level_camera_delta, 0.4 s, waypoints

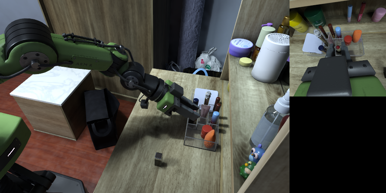R 138 450 421, 82 57 -11, -13 -1 -99, 24. Camera 516, -2 67 74, 100 3 0

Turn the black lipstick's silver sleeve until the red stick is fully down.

R499501499501427501500
